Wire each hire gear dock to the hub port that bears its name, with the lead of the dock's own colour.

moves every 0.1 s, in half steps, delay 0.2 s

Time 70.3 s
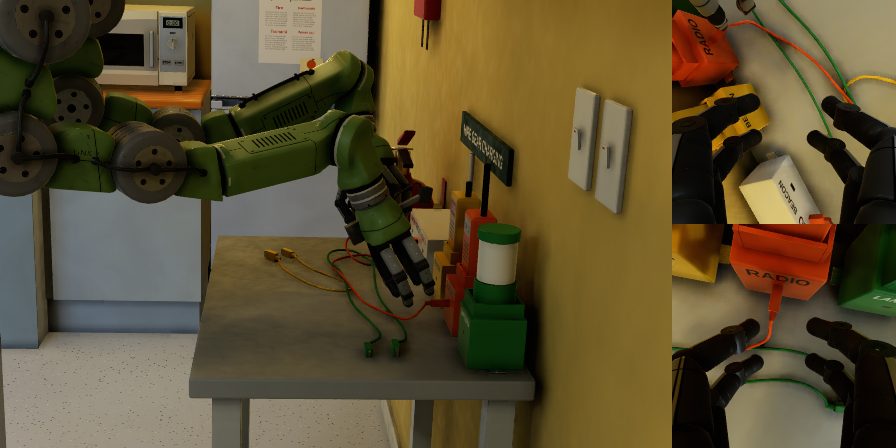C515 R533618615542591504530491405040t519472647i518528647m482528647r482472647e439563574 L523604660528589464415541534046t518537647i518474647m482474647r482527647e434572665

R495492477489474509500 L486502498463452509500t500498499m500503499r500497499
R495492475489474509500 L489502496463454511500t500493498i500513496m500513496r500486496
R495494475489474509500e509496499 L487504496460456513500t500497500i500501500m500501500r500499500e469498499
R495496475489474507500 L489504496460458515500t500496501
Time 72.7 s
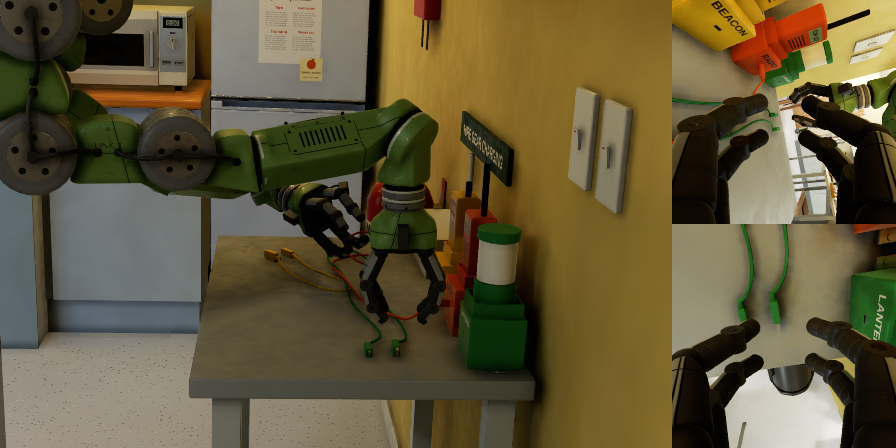C515 R528617587503600500600497498040t519472647i518528647m482528647r482472647e451558568 L511607655561510422486404477028t518522647i518478647m482478647r482522647e412576663

R499510491499490502500 L492500498472498516500
R495510494 L495500496480500510500
R497504497500498500500
hold
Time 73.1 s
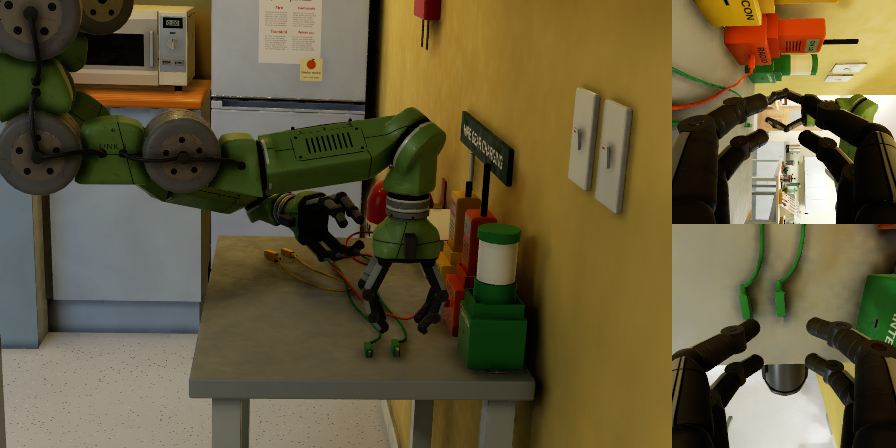C515 R528620585500600500600500507040t519472647i518528647m482528647r482472647e453558568 L510608655562501422499400498028t518522647i518478647m482478647r482522647e412576663

hold
R497506501t500503500i500497500m500497500r500503500
R497516501500498500500t500505500i500495500m500495500r500505500
R495526503i500495500m500495500r500505500
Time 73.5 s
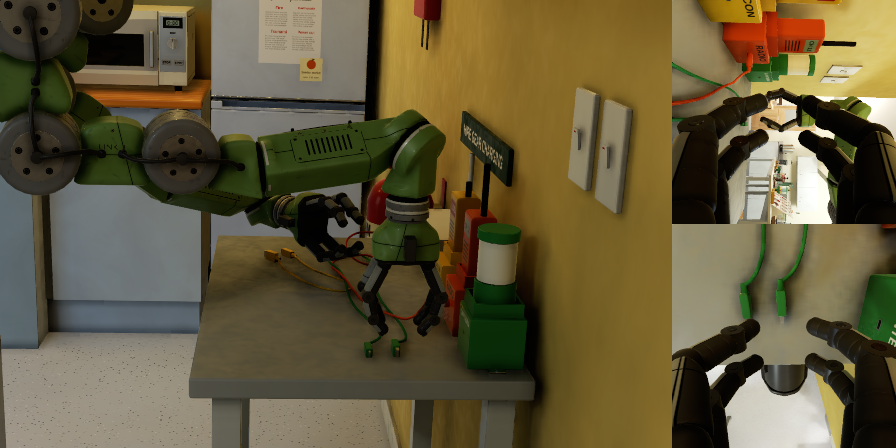C515 R528620585500600500600500507039t519472647i518527647m482528647r482472647e453558568 L510608655562500422500400500028t518522647i518478647m482478647r482522647e413577664

R495534503500498500500t500505500i500495500m500495500r500505500
R496536501t500505500i500495500m500495500r500505500
R496536499t500505500i500495500m500495500r500505500
R498526499t500505500i500495500m500494500r500505500
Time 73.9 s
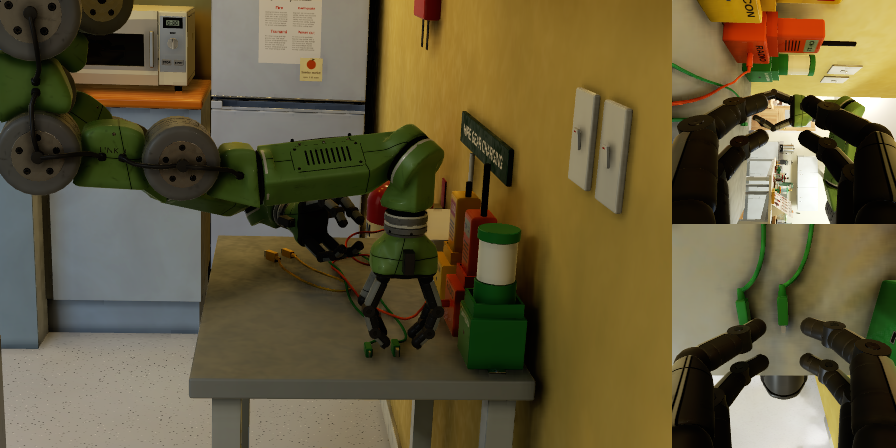C515 R527627586499600500600501509026t519479646i518521647m482521647r482479647e452561568 L510608655562500422500400500028t518522647i518478647m482478647r482522647e413577664

R498516499t500505500i500495500m500494500r500505500
R498506499500498500500t500505500i500495500m500494500r500505500
Rt500505500i500495500m500494500r500505500
R498498499501498498500t500505500i500495500m500494500r500505500
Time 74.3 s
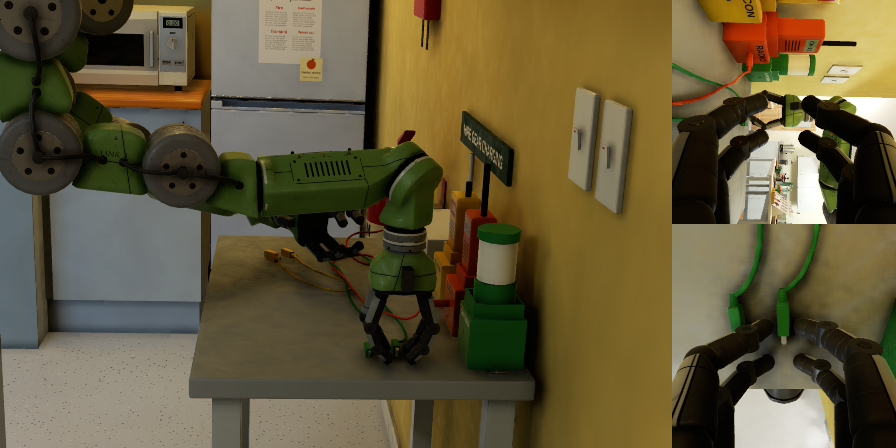C515 R527631586499600500600501509014t519486646i518515647m482514647r482484647e453563568 L510608655562500422500400500028t518522647i518478647m482478647r482522647e413577664

Rt500505500i500495500m500494500r500505500
Rt499500500i500499500m500494500r500505500
Rt500499500m500495500r500505500
Rr500505500
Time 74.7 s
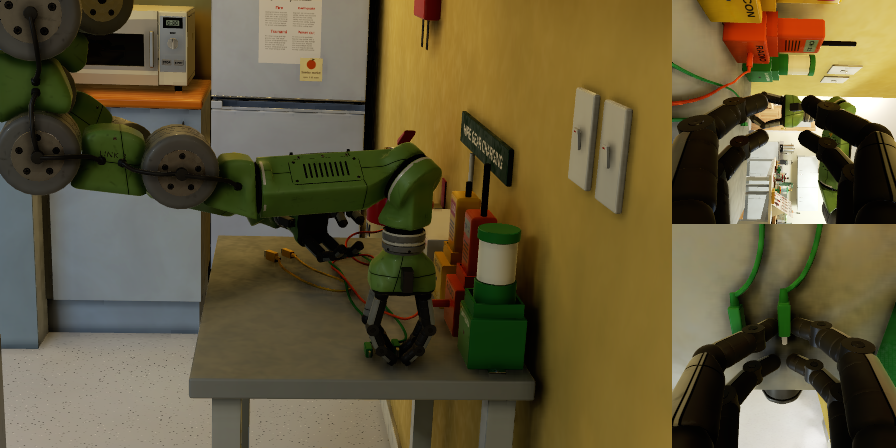C515 R527631586500600500600500510007t519489647i518512648m482508647r482489647e452563568 L510608655562500422500400500028t518522647i518478647m482478647r482522647e413577664

Rt500508497i500489496m500491496r500508496
Rt500521490i500471484m500473483r500526484
Rt500531481i500458470m500460468r500539470
Rt500533477i500454464m500457462r500542465 L496498499
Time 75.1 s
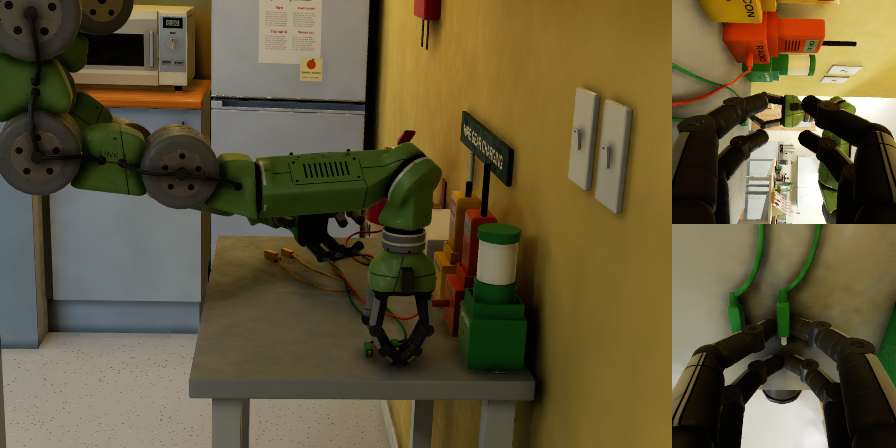C515 R527631586500600500600500510005t519490647i518511647m482505646r482494646e452563568 L510608655562500422500400500028t518522647i518478647m482478647r482522647e413577664

Rt500532478m500457463
Rm500458464r500541467
Rt500531479
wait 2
R498492499
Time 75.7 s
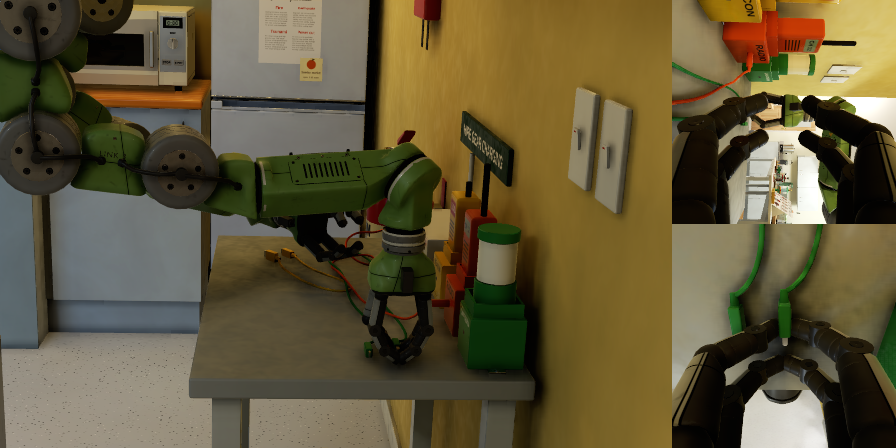C515 R527631586500600500600500510003t519492646i518510646m482504645r482495645e452563568 L510608655562500422500400500028t518522647i518478647m482478647r482522647e413577663

R497484501500498500500 L496500499
R499472510500492500500 L494502498
R498462520500482500500 L494502498
R499454544500466500500 L494502498
R498452565499450502500 L492502498
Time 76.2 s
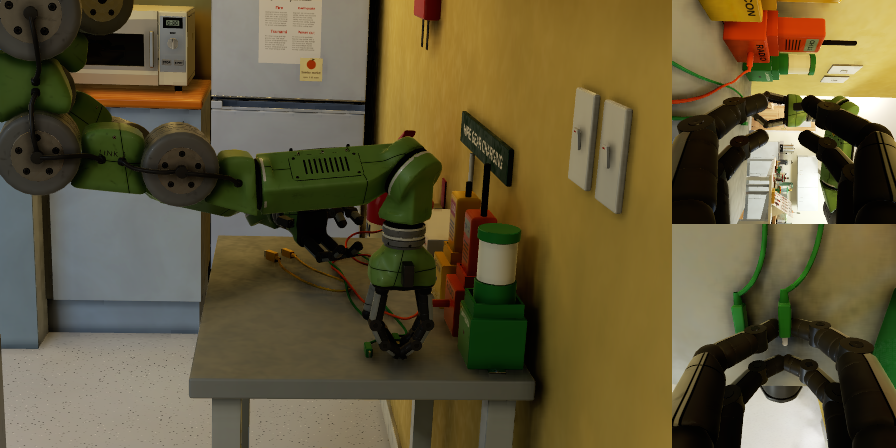C515 R528627587500600500599500514003t519492646i518510646m482504645r482495645e452561569 L509608654562500422500400500028t518522647i518478647m482478647r482522647e412577663

R499454590500432500500 L490504499
R498458604500420500500 L492504499
R498464613500414500500 L492504498
R499466615500412500500 L492504498
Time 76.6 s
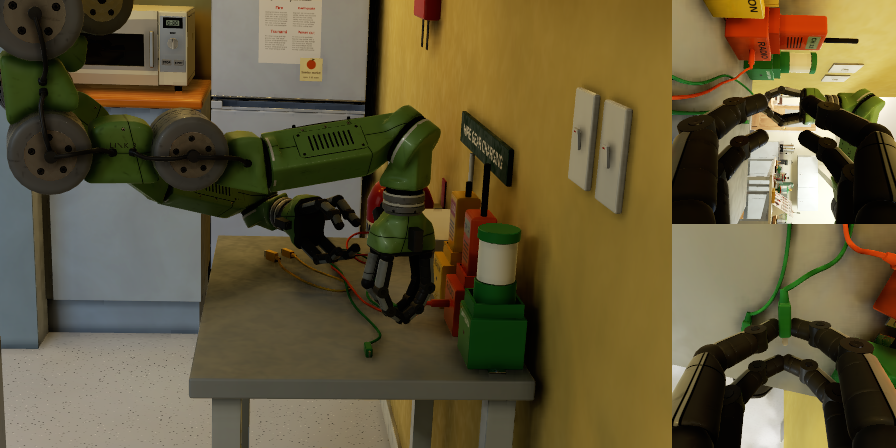C515 R527619599500600500590500545003t519492646i518510646m482504645r482495645e454558574 L508609654562500422500400500028t518522647i518478647m482478647r482522647e412577663

R497472615500412500500e529482562 L492504498
R498476613502412501500e528482563 L492502498e497498497
R498480606502418501500e527482561 L493502496e500494500
R499480596503426499500 L496500492
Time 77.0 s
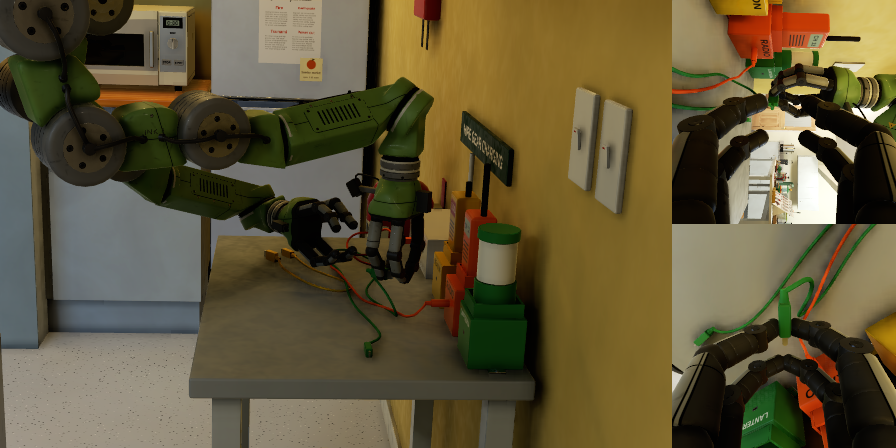C515 R527612626500600499539501592003t519492646i518510646m482504645r482495645e461553589 L507610654562500422500400500028t518522647i518478647m482478647r482522647e411578662

R498488573503442499500 L499504489
R499490550503458499500 L502500486
R498496525500478500500 L505500485
R497498510500492500500 L505500485
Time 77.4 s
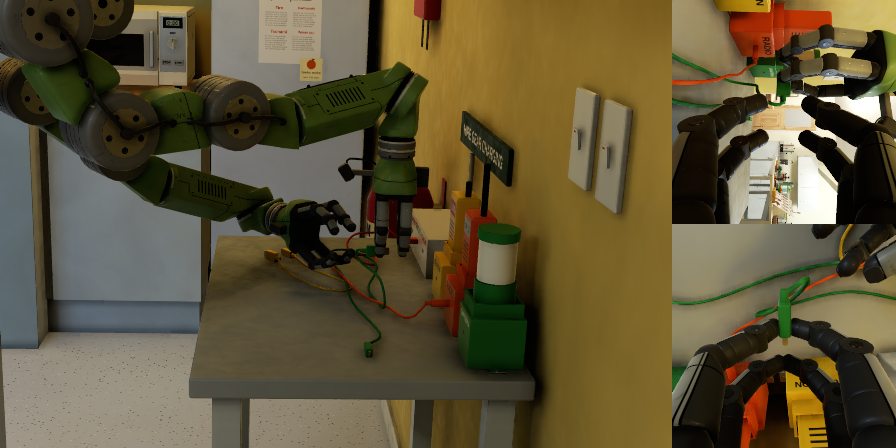C515 R527609643500600500496500600003t519492646i518510646m482504645r482495645e464549597 L507611653562500422500400500028t518522647i518478647m482478647r482522647e411577662

L503498490
R499498497503500499500
hold
hold
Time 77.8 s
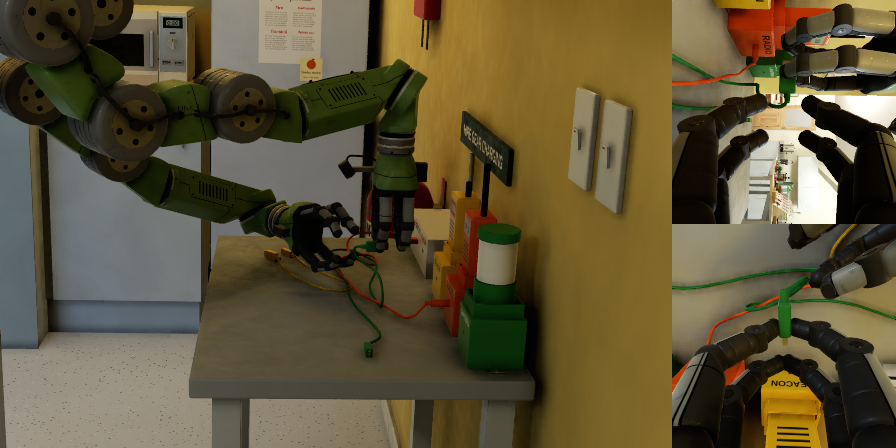C515 R527609647500600499485500599003t519492646i518510646m482504645r482495645e465548600 L508611651562500422500400500028t518522647i518478647m482478647r482522647e411577662

L501498496t500498500i500502500m500502500r500498500
L505498491498500499500t500494498i500509497m500509497r500491497
L511496485t500498500i500502500m500502500r500498500
L517494480497502501500
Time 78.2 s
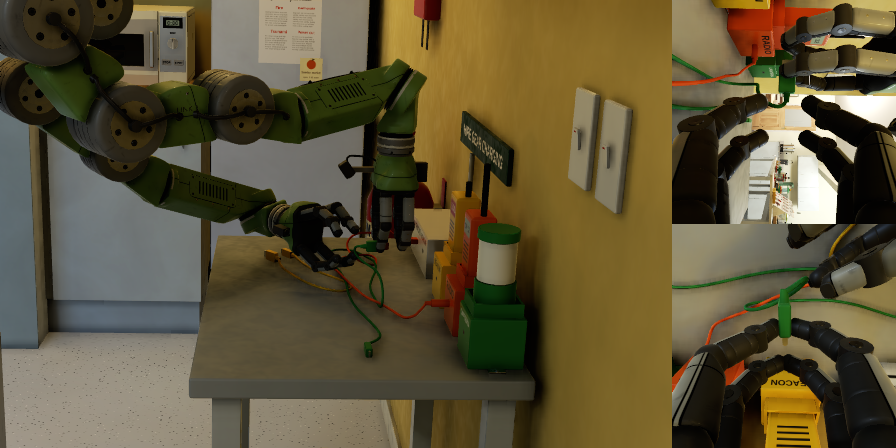C515 R527609647500600500485500599003t519492646i518510646m482504645r482495645e465548600 L508611651562500422500400500026t518521646i518479647m482479647r482521647e411577662

L519492474i500497501
L519494474
L514496477i500499500
L509498484
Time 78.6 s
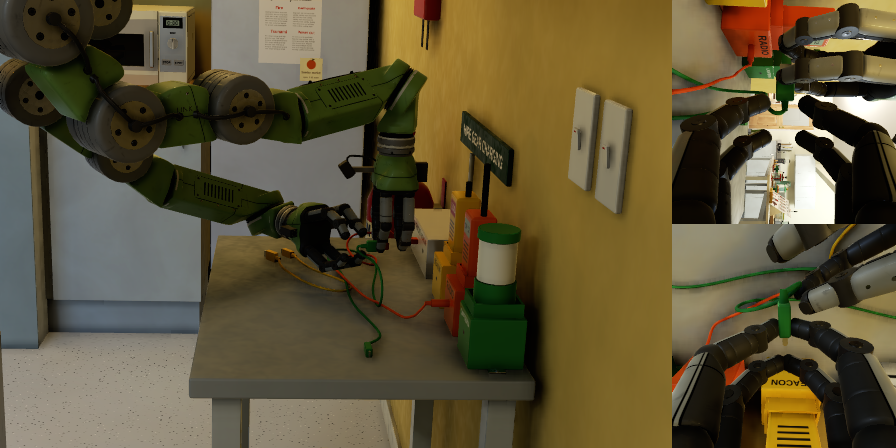C515 R527609647500600500485500599003t519492646i518510646m482504645r482495645e465548600 L512610646561499421500400502024t518520646i518480647m482481647r482519647e413577662

hold
hold
Li500501500
L499498497
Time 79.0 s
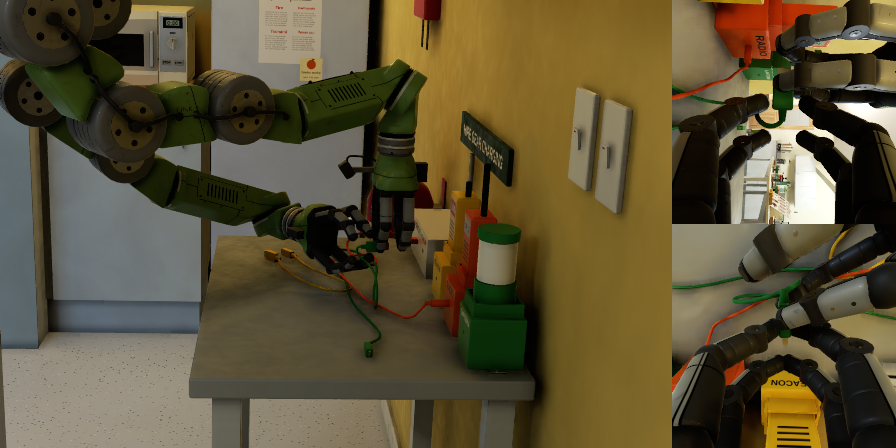C515 R527609647500600500485500599003t519492646i518510646m482504645r482495645e465548600 L514610644561499421500400502024t518520646i518479647m482480647r482520647e413577662

Lt500497500i500503500m500503500r500497500
Lt500495500i500505500m500505500r500495500
Li500505500m500505500r500495500
Lt500495500i500505500m500505500r500494500
Lt500495500i500501500m500505500r500494500
Lt501500500m500505500r500494500
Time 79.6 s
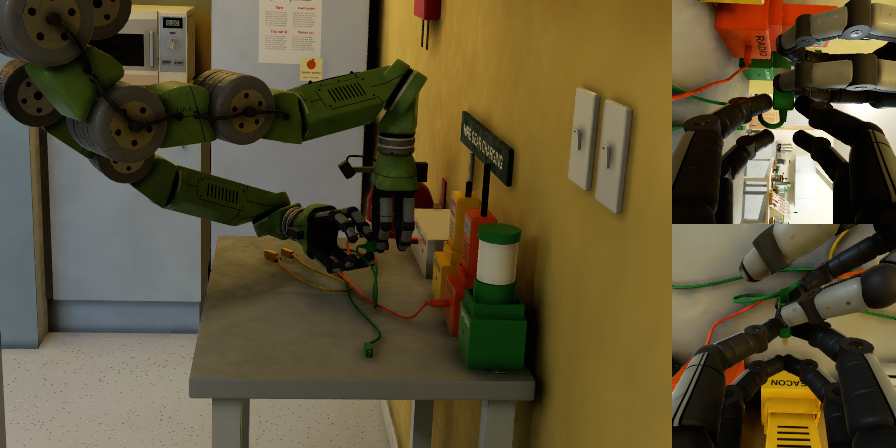C515 R527609647500600500485500599003t519492646i518510646m482504645r482495645e465548600 L514610644561499421500400502017t518516647i518483647m482484647r482516647e413577662

Lt500501500m500505500r500494500
Rt500530480i500454463 Lm500505500r500494500
Lm500506500r500494500
Lm500506500r500494500
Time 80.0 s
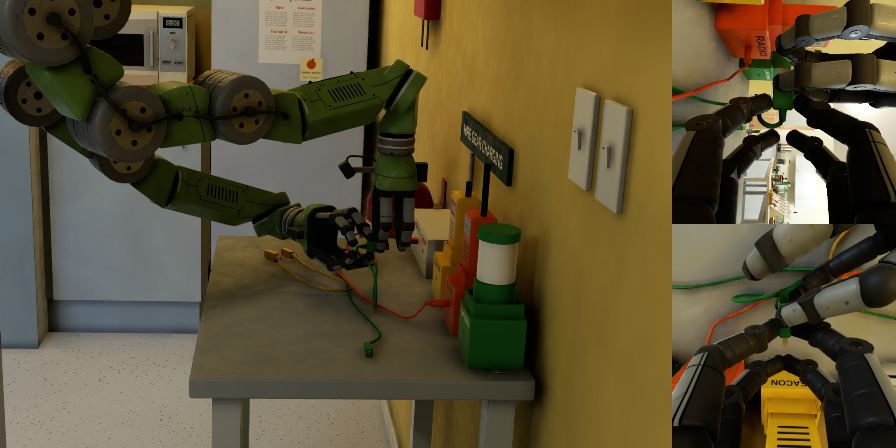C515 R527609647500600500485500599003t519492646i518510646m482504645r482495645e465548600 L514610644561499421500400502017t518515647i518483647m482490647r482508647e413577662

Lm500506499r500494499
Lt500498499i500502499r500496498
Lt500482492i500525488m500526485r500474484
Lt500467481i500544471m500544465r500456464
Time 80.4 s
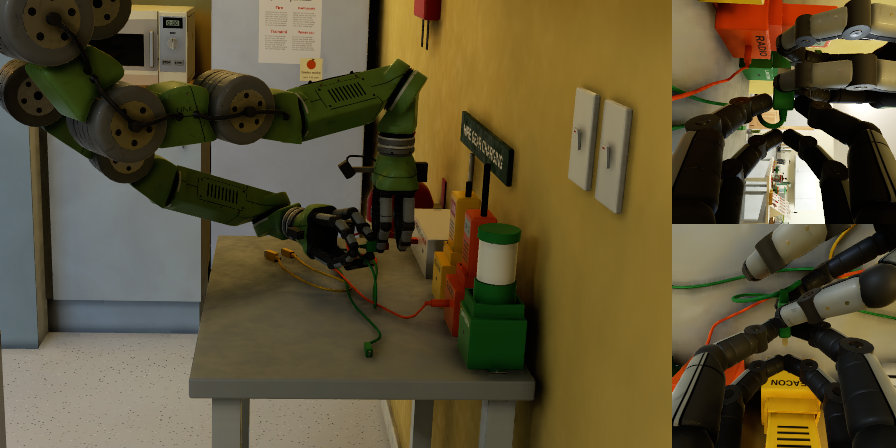C515 R527609647500600500485500599003t519492646i518510646m482504645r482495645e465548600 L514610644561499421500400502016t518515647i518483647m482493648r482506648e413577662

Lt500459470i500554454m500552446r500448445
Li500553454
hold
Li500553455r500449447
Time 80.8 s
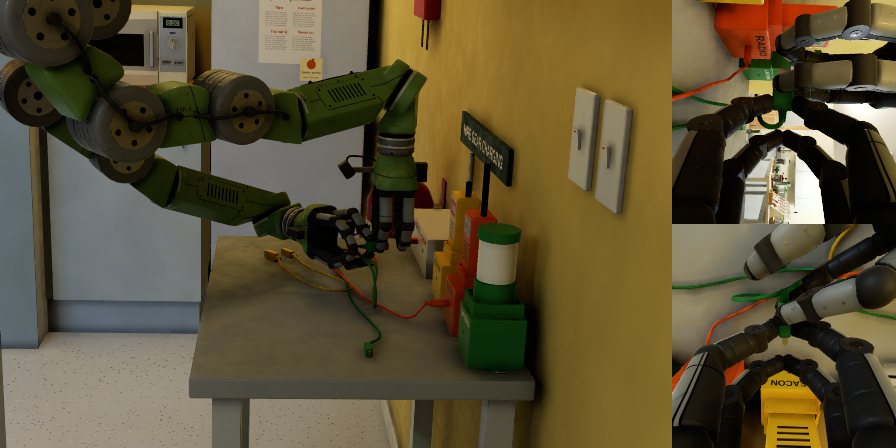C515 R527609647500600500485500599003t519492646i518510646m482504645r482495645e465548600 L514610644561499421500400502010t518512646i518485646m482495647r482503646e413577662

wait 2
R499496497t500516491i500473485m500475485r500524486
Rt499500500i500499500m500499500r500501500
R497494497t500499500i500501500m500501500r500499500
R497494497t500499500i500501500m500501500r500499500
R499494497t500499499i500501499m500501499r500499499
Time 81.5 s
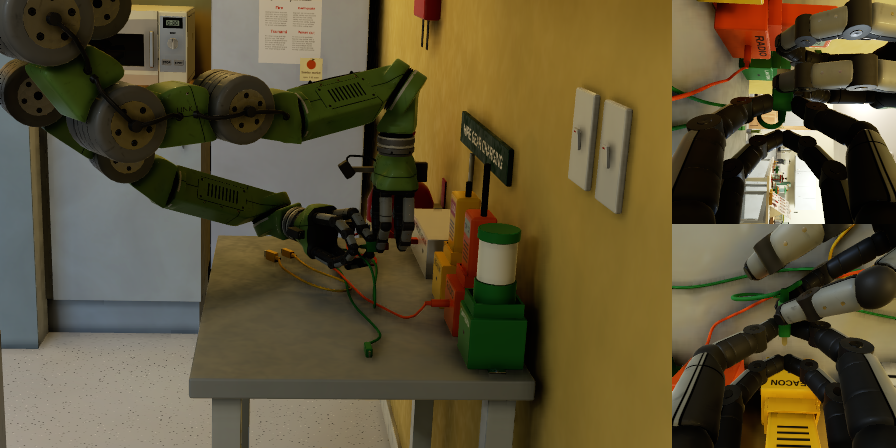C515 R527609647500600500486500599005t519490646i518511647m482504646r482494645e465548600 L514610644561499421500400502010t518511645i518485646m482495646r482503646e413577662

R501490498t500498499i500501499m500502499r500498499
R505480497t500491500i500507499m500512500r500491500
R509470499i500509500m500512501r500490501
R508468501t500494501i500506500m500510501r500491501
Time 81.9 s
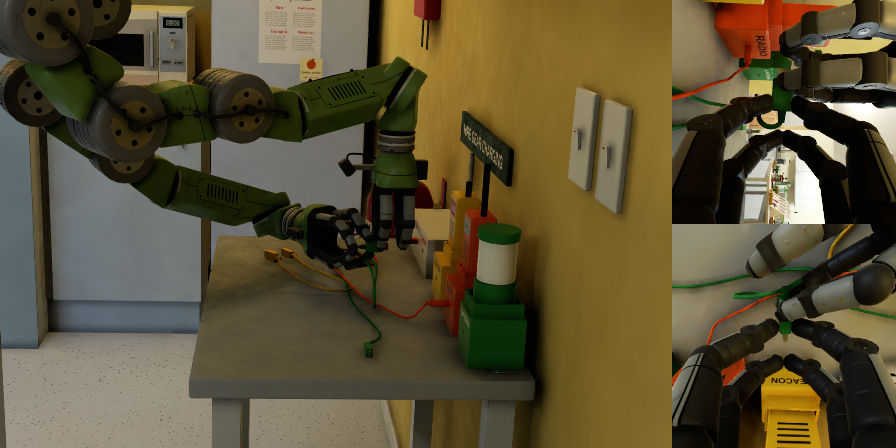C515 R527608647500600500485500599010t519488645i518514647m482507646r482491645e465548600 L514610644561499421500400502010t518511645i518485646m482495646r482503646e413577662

R504476499i500501500m500505500r500495501
R501486498
hold
Rm500501500r500499500
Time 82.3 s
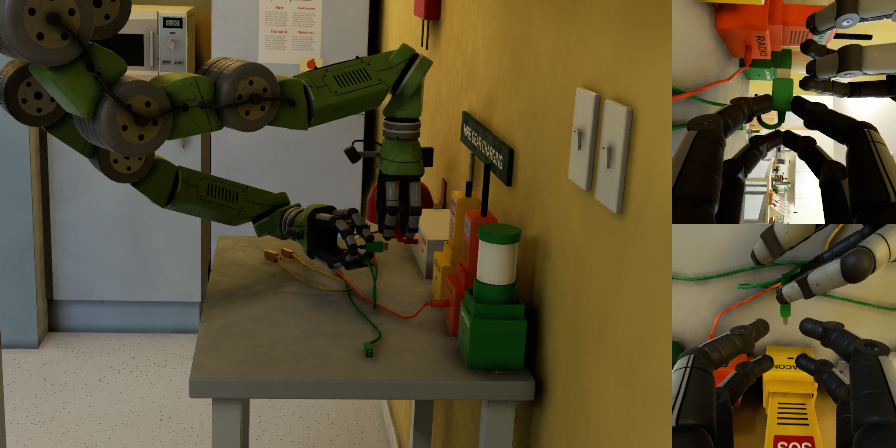C515 R529603647500600500485500599025t519480646i518521646m482518647r482482646e467544600 L514610644561499421500400502010t518511645i518485646m482495646r482503646e413577662

hold
R497498497
R500496487 L497498503
R504492474 L498500512504498499500
R508488454 L499502535517494499500
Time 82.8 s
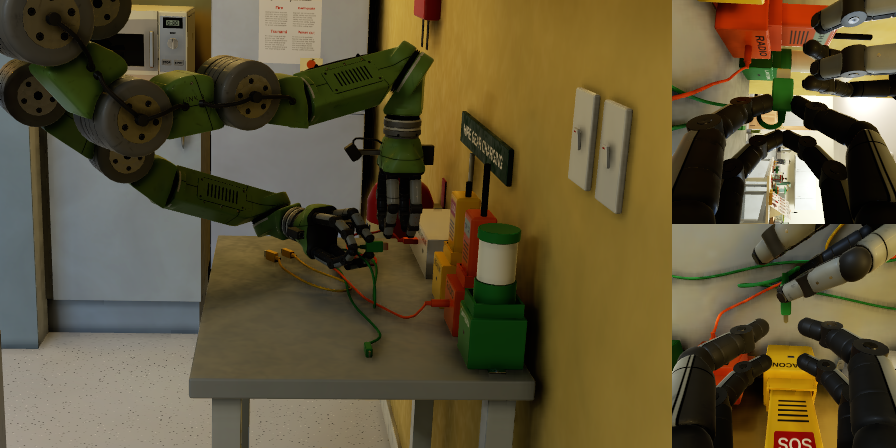C515 R529602646500600500485500599024t519480646i518520646m482520646r482480646e467543600 L514610644561499421500400502010t518511645i518485646m482495646r482503646e413577662

R510486436 L502502561530490499500
R506490420 L502504593544488499500
R502492413 L506506615557486499500
R496496419 L508510628565486502500
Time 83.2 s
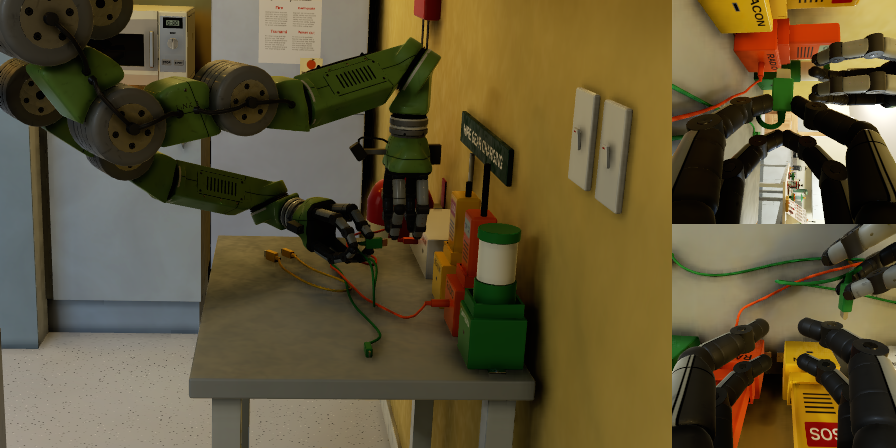C515 R531600637500600500485500599024t519480646i518520646m482520646r482480646e467545596 L514611654565510425500401487010t518511645i518485646m482495646r482503646e413576663

R492500432 L510512629568488503500
R491502455 L512514628572492506500
R494502473 L514516622573494508500
R495502488 L516518616572498512500
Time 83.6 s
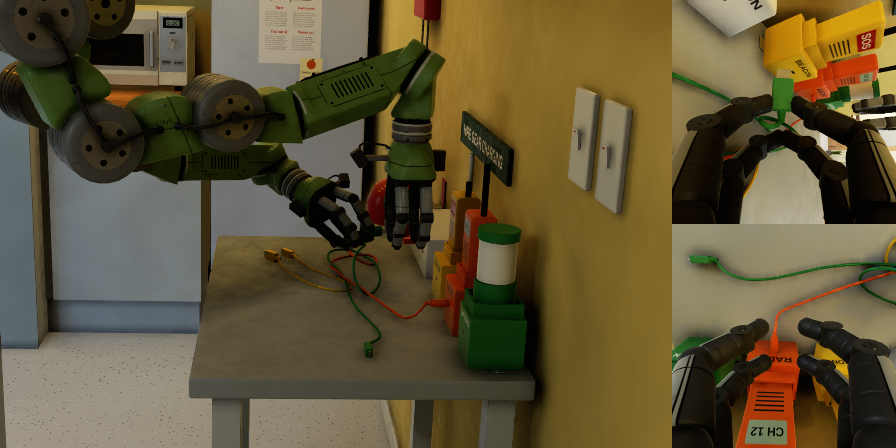C515 R531600621500600501485499599024t519480646i518520646m482520646r482480646e463549585 L516615684570545445505420440010t518511645i518485646m482495646r482503646e415573668

L518520609573500515500
R499498497 L521522601572502518500
L523524593569504520500
L525524581560506521500
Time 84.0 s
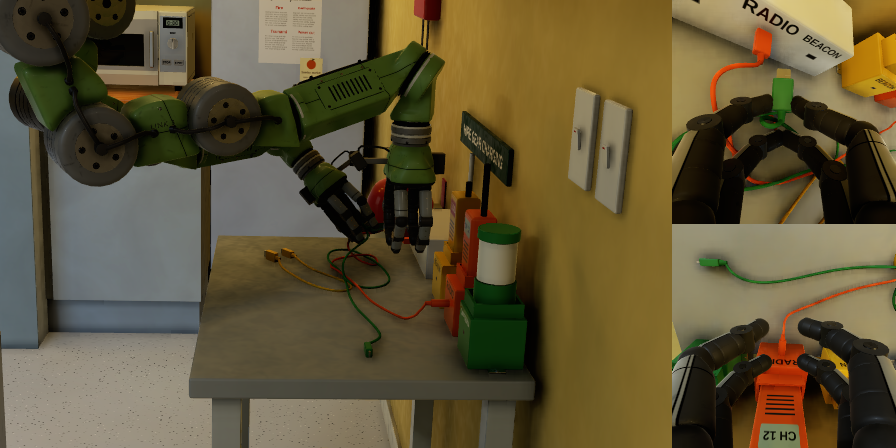C515 R531600620500600500485500599024t519480646i518520646m482520646r482480646e463549585 L520621708564572475511459410010t518511645i518485646m482495646r482503646e421572673

L525520567552506521500
L525514546539506516500
L523508528526504510500
L515504511513502506500
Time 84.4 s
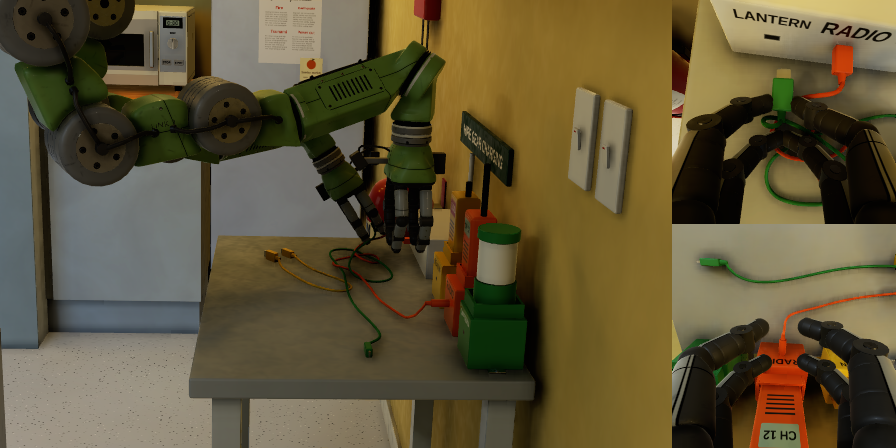C515 R531600619500600500485500599024t519480646i518520646m482520646r482480646e463549585 L524626724552585500510494401010t518511645i518485646m482495646r482504646e429571677

L510500503506500502500
L505498497
hold
L499498497
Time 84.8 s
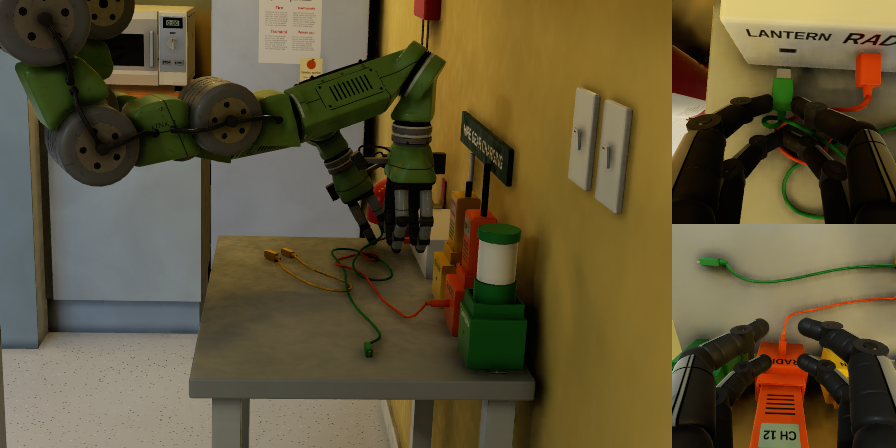C515 R531600619500600500485500599024t519480646i518520646m482520646r482480646e462549585 L527627726550586505509500400010t518511645i518485646m482495646r482504646e432571678

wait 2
L501498498
L505496497
L509496497500502500500
L512496495
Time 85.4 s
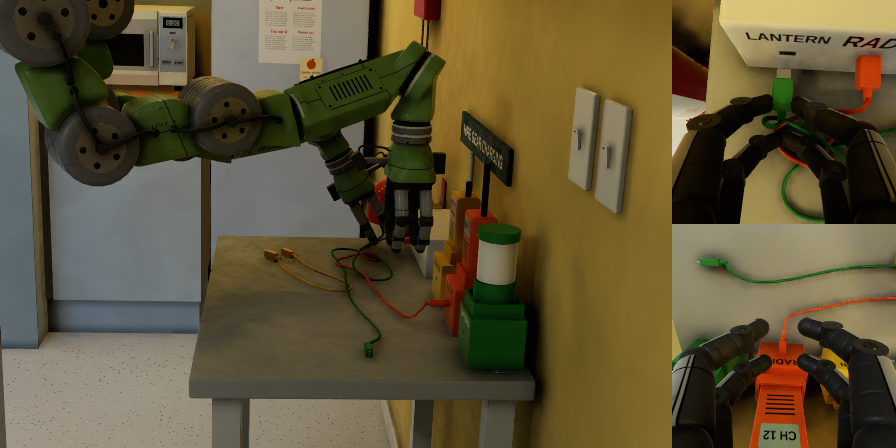C515 R531600619500600500485500599024t519480646i518520646m482520646r482480646e463549585 L527627726550586505509501400010t518511645i518485646m482495646r482504646e432571678

L513496498
L513498498
L509498499
L505498497
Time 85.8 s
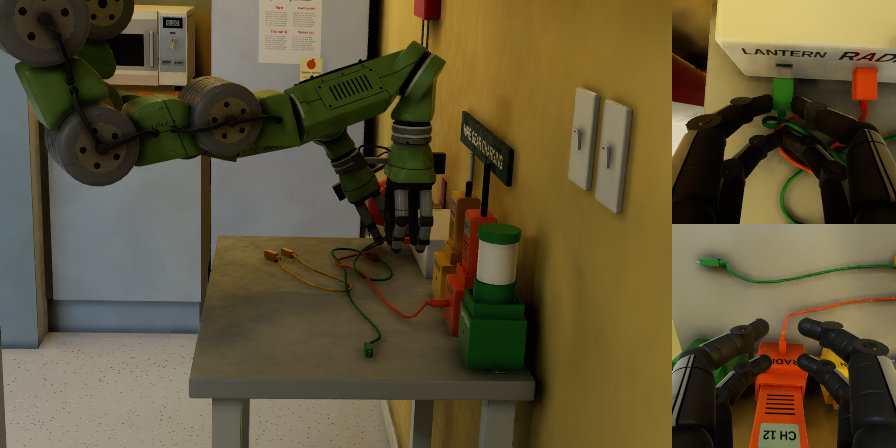C515 R531600619500600500485500599024t519480646i518520646m482520646r482480646e463549585 L530626725550586504508500400010t518511645i518485646m482495646r482504646e435570679

L503496499501500498500
hold
hold
hold
